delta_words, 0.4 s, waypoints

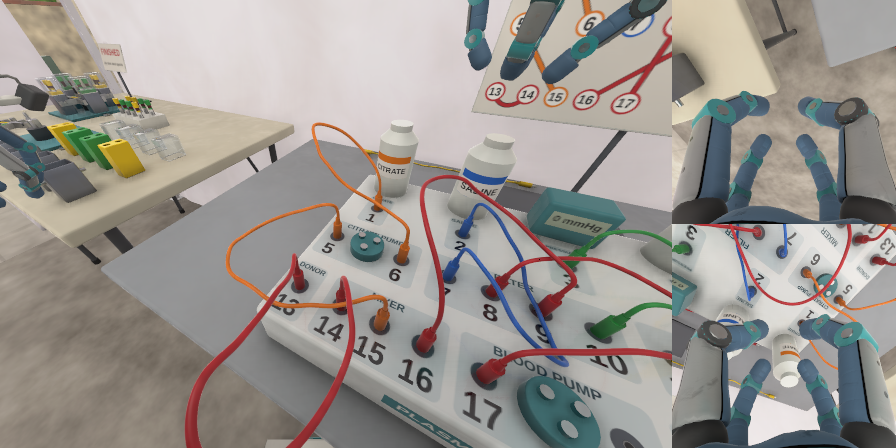R 152 19 229, -10 99 3, -80 -9 60, 40, tips 0 -26 123, 26 0 123, 0 27 123, -26 0 123. L -453 168 271, -13 98 16, 99 14 -9, 37, tips 0 25 123, 25 0 123, 0 -25 123, -25 0 123. Base. Head 0 41. Camera 1077, 0 66 75, 100 0 0

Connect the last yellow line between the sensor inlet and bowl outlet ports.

R right 2 near 2 tipaway 0 open 1t500500500i500500500m500500500r500500500 L right 2 tipaway 0 open 1t500500500i500500501m500500500r500500500 B541499527
